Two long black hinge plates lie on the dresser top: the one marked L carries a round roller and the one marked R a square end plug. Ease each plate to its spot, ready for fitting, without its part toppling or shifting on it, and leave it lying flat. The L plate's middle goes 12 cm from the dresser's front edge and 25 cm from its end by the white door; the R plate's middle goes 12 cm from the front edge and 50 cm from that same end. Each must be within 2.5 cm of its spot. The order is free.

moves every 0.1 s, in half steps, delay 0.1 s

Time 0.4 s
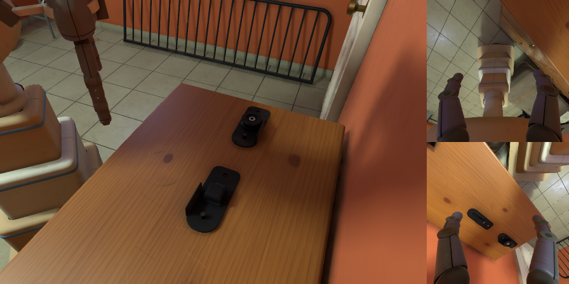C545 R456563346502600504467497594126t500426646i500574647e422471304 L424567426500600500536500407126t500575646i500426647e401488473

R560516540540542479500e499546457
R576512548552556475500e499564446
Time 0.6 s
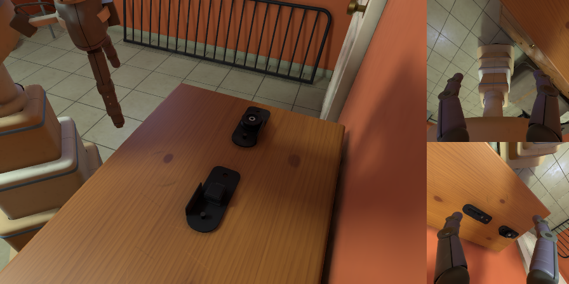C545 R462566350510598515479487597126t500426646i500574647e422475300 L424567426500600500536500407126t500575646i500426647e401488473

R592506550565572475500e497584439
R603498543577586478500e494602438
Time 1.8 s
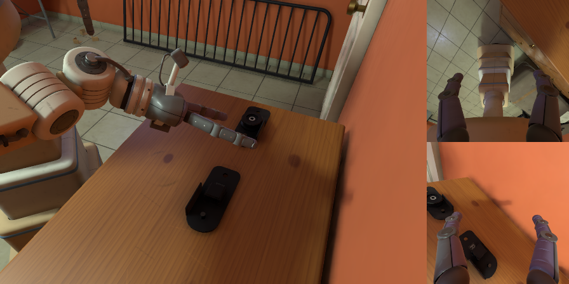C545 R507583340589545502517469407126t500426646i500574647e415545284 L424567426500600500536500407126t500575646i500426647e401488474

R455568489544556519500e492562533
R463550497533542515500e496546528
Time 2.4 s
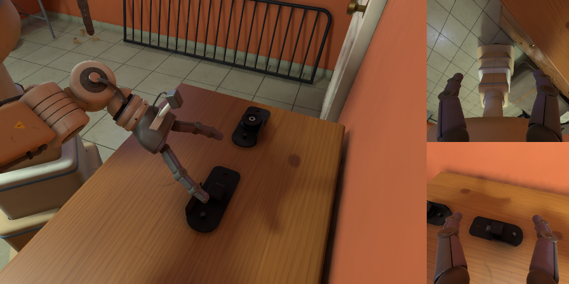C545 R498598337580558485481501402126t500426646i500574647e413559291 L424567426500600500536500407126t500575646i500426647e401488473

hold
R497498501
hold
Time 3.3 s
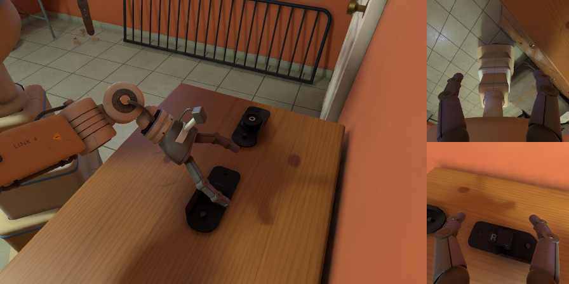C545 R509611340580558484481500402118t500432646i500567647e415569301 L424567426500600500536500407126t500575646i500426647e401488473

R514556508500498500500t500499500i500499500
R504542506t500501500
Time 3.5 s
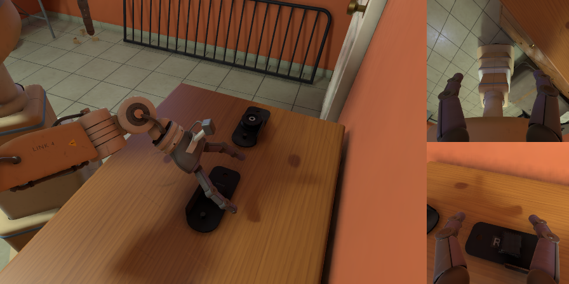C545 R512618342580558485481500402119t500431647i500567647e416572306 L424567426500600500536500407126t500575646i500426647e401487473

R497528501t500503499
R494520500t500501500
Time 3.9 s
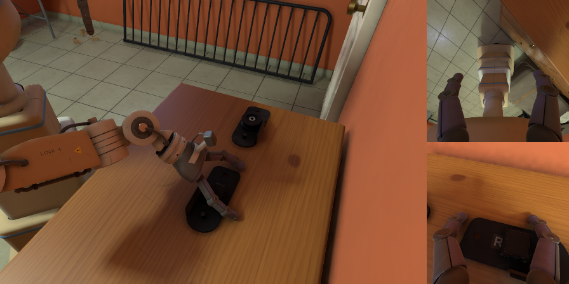C545 R512624342580558485482500402116t500433646i500566647e415574309 L424567426500600500536500407126t500575646i500426647e401487473

hold
L497498501
Ri500498500
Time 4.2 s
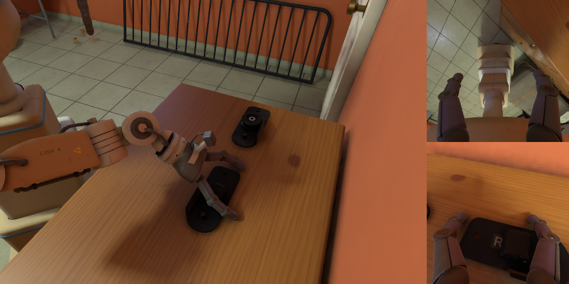C545 R512624342580558485482500402116t500433646i500566647e415574309 L424567426500600500536500407126t500575646i500426647e401488473

R490506498
R484506498e498496493
R480506497
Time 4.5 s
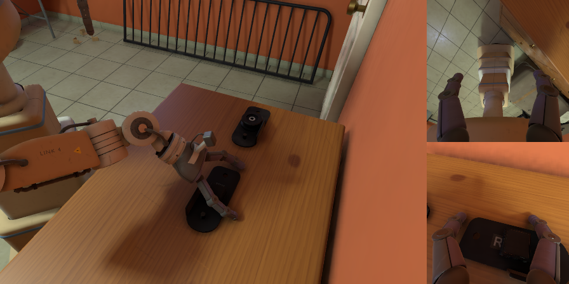C545 R512624342580558485482500402116t500433646i500565646e415574308 L424567426500600500536500407126t500575646i500426647e401488473

R479506494
R479506494
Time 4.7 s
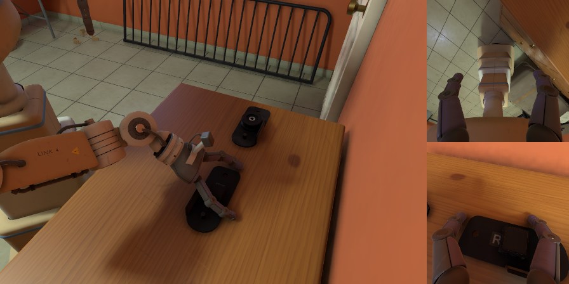C545 R511624341580558485482500402115t500433646i500564647e415573307 L424567426500600500536500407126t500575646i500426647e401488473

R478506496
R476506495500502504500
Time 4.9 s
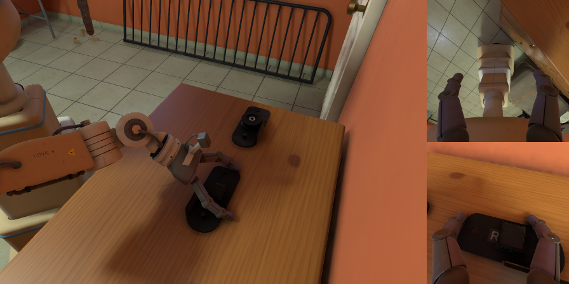C545 R510624341580558485482500402114t500433646i500563647e414573306 L424567426500600500536500407126t500575646i500426647e401488473

R472506494t500503500i500499500
R463506490502500505500
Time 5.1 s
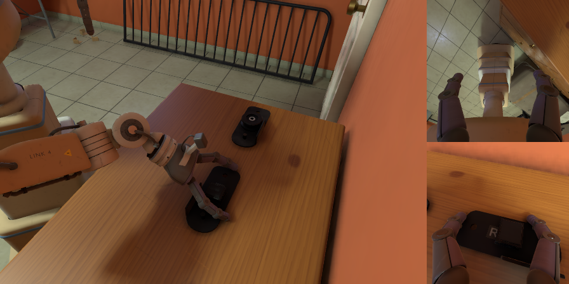C545 R508624340580558485482500402114t500432646i500563647e413573305 L424567426500600500536500407126t500575646i500426647e401488473

R452504486502500507500
R441504482503502510500e478484468
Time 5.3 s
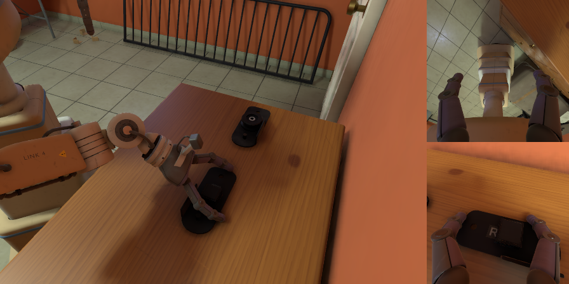C545 R505624339580559485482500402112t500433645i500562647e412572303 L424567426500600500536500407126t500575646i500426647e401487473

R433504479503502510500e476478463
R427504479503502510500t500502501e471476463
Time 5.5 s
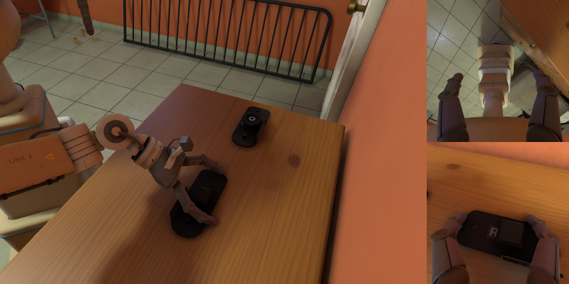C545 R499623337578561486482500402112t500433645i500562647e409570299 L424567426500600500536500407126t500575646i500426647e401488473

R423504477503502510500e471474463
R423504477503502510500e473472464
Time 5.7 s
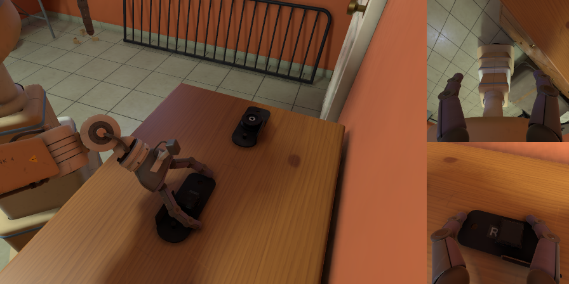C545 R492623335576563486482500402111t500434645i500562647e407567295 L424567426500600500536500407126t500575646i500426647e401487473

R425504478502502511500e474470467
R424504480502502511500e477468470
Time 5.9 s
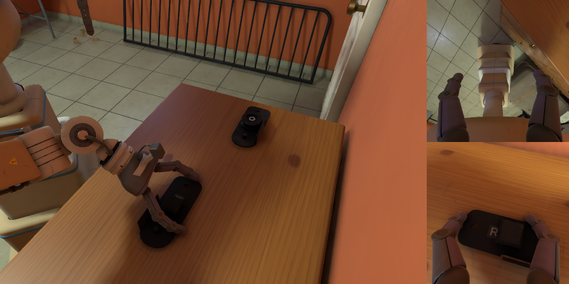C545 R485623332574565486482500402111t500434646i500562647e404564291 L424567426500600500536500407126t500575646i500426647e401488473

R422504479503502510500e479468471
R426506481503502510500
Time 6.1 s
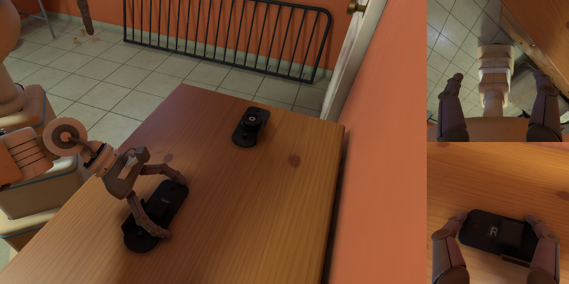C545 R478623330572568486482500402112t500433646i500562647e402560288 L424567426500600500536500407126t500575646i500426647e401487473

R430506482503502510500
R438506483503502510500
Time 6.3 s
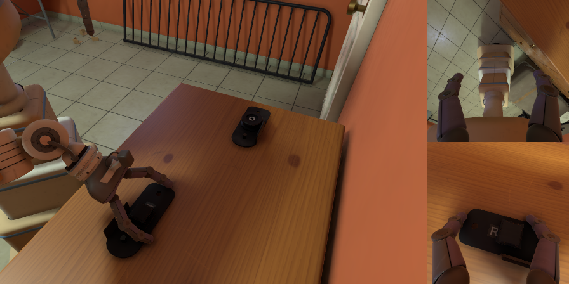C545 R471623328570570487482500402112t500433646i500561647e400557285 L424567426500600500536500407126t500575646i500426647e401488473

R447506486
R460506491502502505500
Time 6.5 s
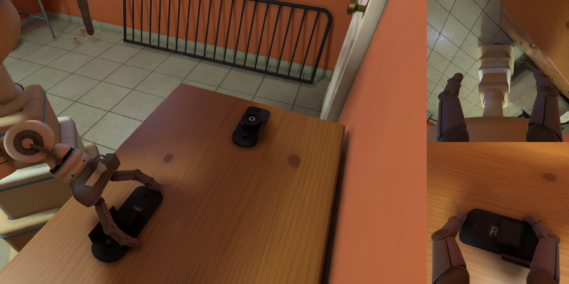C545 R465623326569572487482500402112t500433646i500561647e398554283 L424567426500600500536500407126t500575646i500426647e401488473

R469506497
R479506499502502505500
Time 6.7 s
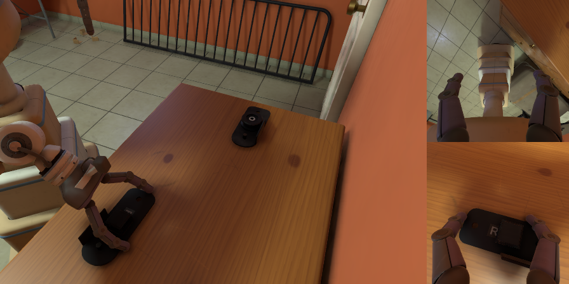C545 R461623324568572487482500402112t500433646i500561647e396554282 L424567426500600500536500407126t500575646i500426647e401488473

R485506501
R487506501
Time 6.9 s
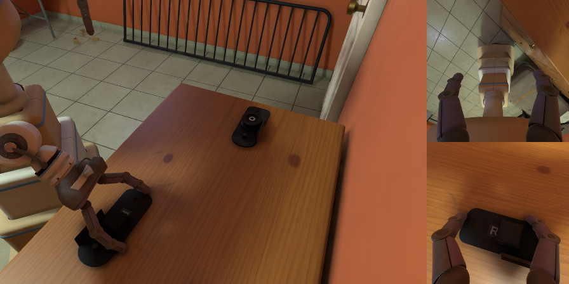C545 R460623324567573487482500402112t500433646i500561647e396553282 L424567426500600500536500407126t500575646i500426647e401488473

hold
hold
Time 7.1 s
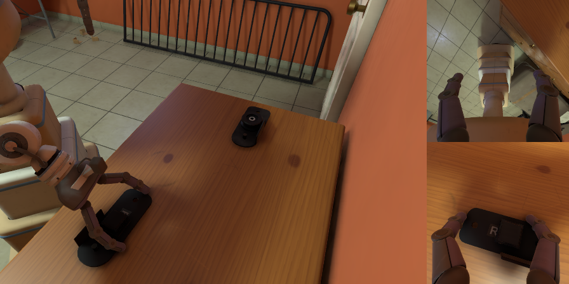C545 R460623324567573487481500402112t500433646i500561647e396553282 L424567426500600500536500407126t500575646i500426647e401488473

R497496503i500502500
R505484504t500500501i500504500
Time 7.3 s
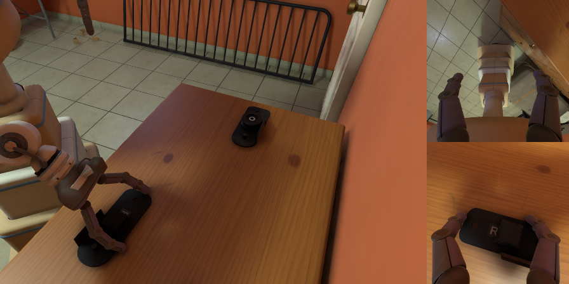C545 R460623324567573487481499402112t500433646i500561647e396553282 L424567426500600500536500407126t500575646i500426647e401488473

R520462510t500498500i500506500
R530448518t500497500i500505500
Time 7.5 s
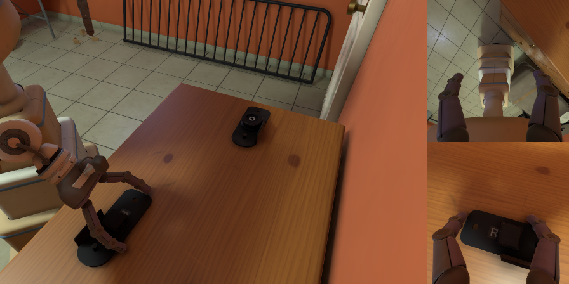C545 R462621324566574487481500402114t500434646i500564647e398551281 L424567426500600500536500407126t500575646i500426647e401488473

R526456523498500499500i500503500
R517470523499498497500
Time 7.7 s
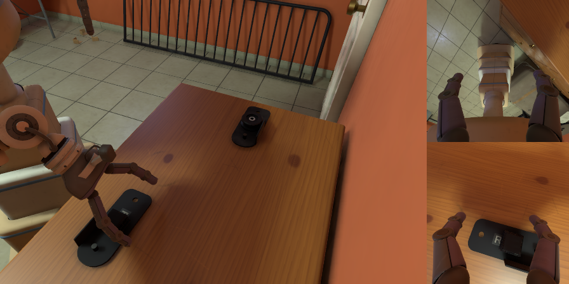C545 R466616326566574487481500402120t500431646i500568647e403546280 L424567426500600500536500407126t500575646i500426647e401488473

R510478523499498497500
R511480521e499530515
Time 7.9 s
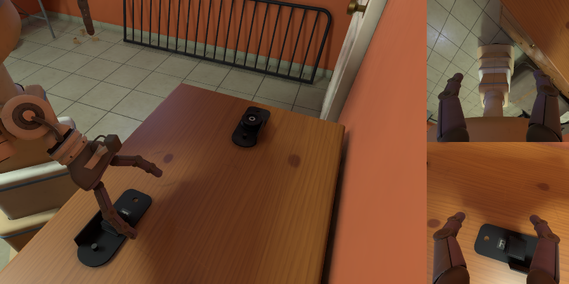C545 R468613328567573487482499402121t500431646i500568647e404546281 L424567426500600500536500407126t500575646i500426647e401488474

R512482526499498497500e517534523
R512482530500496496500e554520531
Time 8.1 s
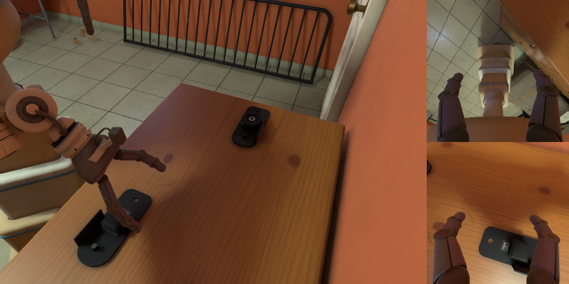C545 R470612330567573487482499402121t500431646i500569647e404549282 L424567426500600500536500407126t500575646i500426647e401488474

R514484535501496498500e583478525
R513486518497500497500e576440508
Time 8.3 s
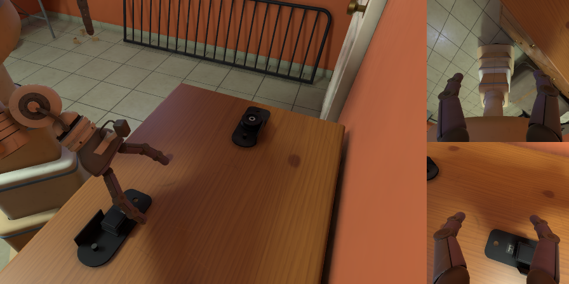C545 R472610334568572489484500401121t500431646i500569647e409552285 L424566426500600500536500407126t500575646i500426647e401488474

R507488505e544454502
R505488510e524486505
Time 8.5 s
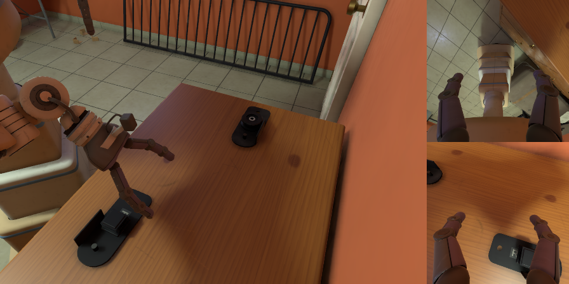C545 R474609334569571487483498401121t500431646i500568647e418545286 L424567426500600500536500407126t500575646i500426647e401488473

R503488520498500499500e515506512
R507488522
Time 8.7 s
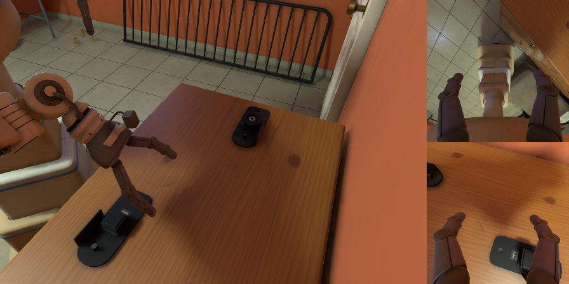C545 R475608336569571486483498402121t500431646i500568647e421543286 L424567426500600500536500407126t500575646i500426647e401487473

R509488523499498497500
R510488523
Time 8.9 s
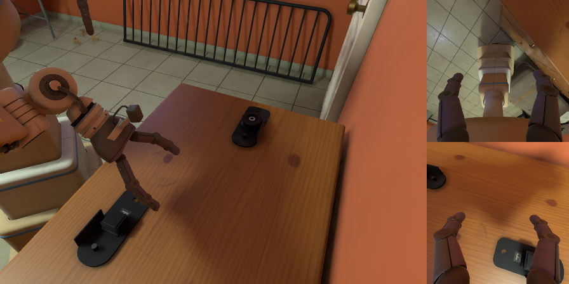C545 R477607338569571486483498402121t500431646i500568647e422544288 L424567426500600500536500407126t500575646i500426647e401487474

R527484540497498497500
R549480562496496494500
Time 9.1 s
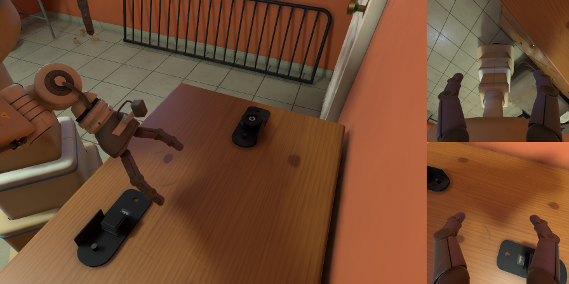C545 R479606340570570486484497401121t500431646i500569647e423545289 L424567426500600500536500407126t500575646i500426647e401487474

R562478575495496492500
R564480580495496492500
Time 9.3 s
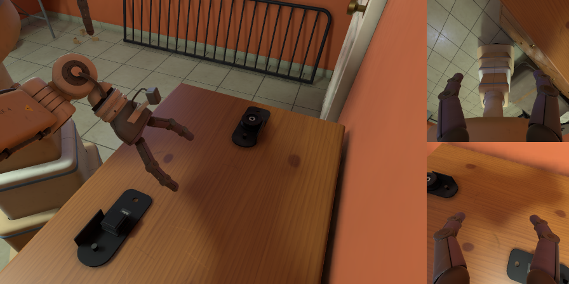C545 R486604348572568486485496401121t500431646i500568647e426551294 L424567426500600500536500407126t500575646i500426647e401487474

R565482578495496492500
R561486577495496492500
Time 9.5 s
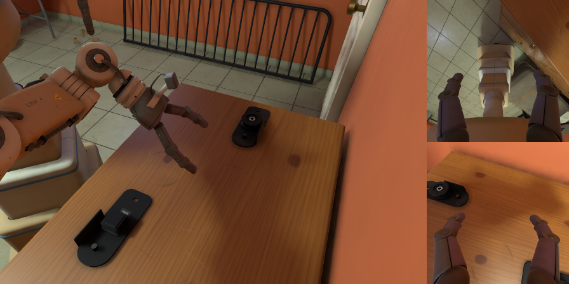C545 R494602356574565486486494401121t500431646i500568647e431555302 L424567426500600500536500407126t500575646i500426647e401487473

R562488575495496492500
R563492575495496492500
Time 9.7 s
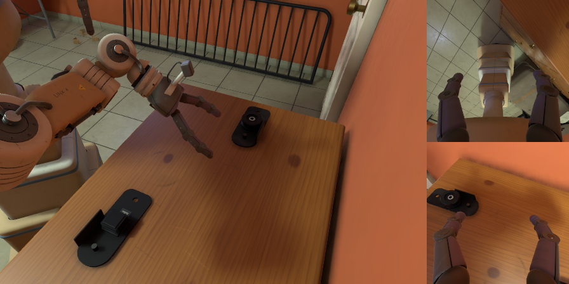C545 R501601364576563485487492401121t500431646i500568647e435559310 L424567426500600500536500407126t500575646i500426647e401487473

R565494578495494492500
R566494579497494492500
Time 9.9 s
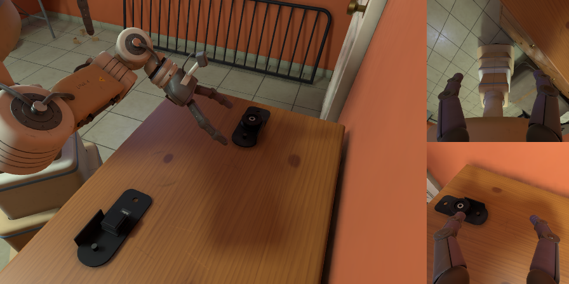C545 R509600373578560484488490401121t500431646i500568647e438562319 L424567426500600500536500407126t500575646i500426647e401487473

R562496573497496492500
R557498569497496492500
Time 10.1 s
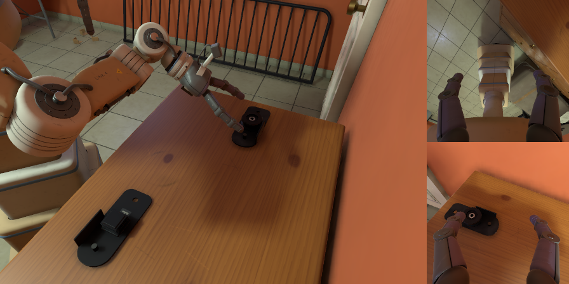C545 R516600381580559485489488401121t500431646i500568647e440565329 L424567426500600500536500407126t500575646i500426647e401487473

R547498556497496492500
R538498546498496493500
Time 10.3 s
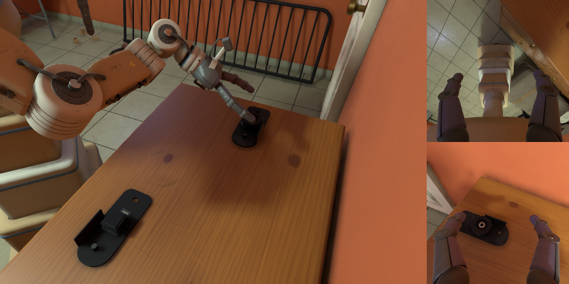C545 R523600389581556485490487401121t500431646i500568647e441565339 L424567426500600500536500407126t500575646i500426647e401487473

R521498525500496496500
hold
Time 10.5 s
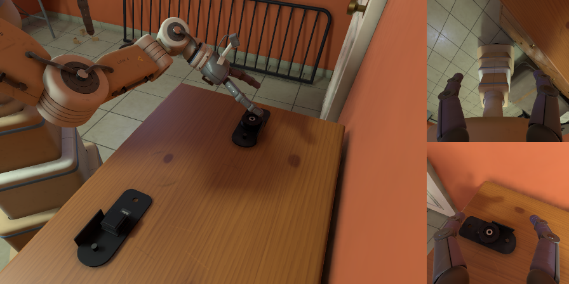C545 R527600393582555485491486401121t500431646i500568647e442565346 L424567426500600500536500407126t500575646i500426647e401487473

hold
R518512509499502502500t500502500i500498500
